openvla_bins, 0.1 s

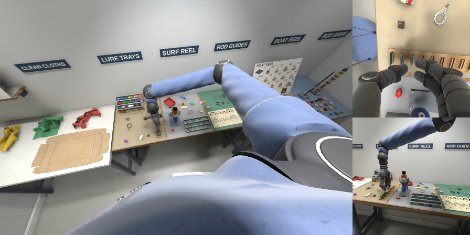R -155 70 987, 1 56 83, -23 -80 55, 12, tips 0 -18 176, 15 17 178, -15 17 178. Head -15 56. Camera 937, 0 -55 -83

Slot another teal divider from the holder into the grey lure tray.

127 128 130 128 129 129 21 128 128 128 128 128 128 128 128 128 128 128
